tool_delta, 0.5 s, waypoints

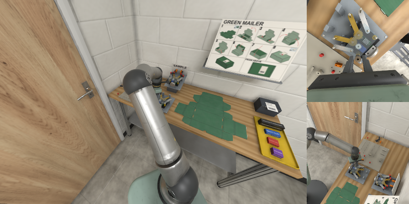R 22 556 626, 0 100 0, 28 0 -96, 27. Base. Head -21 44. Camera 627, 0 69 72, 100 0 0

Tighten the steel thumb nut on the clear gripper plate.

R500500500500500411473 B500500500 E501500
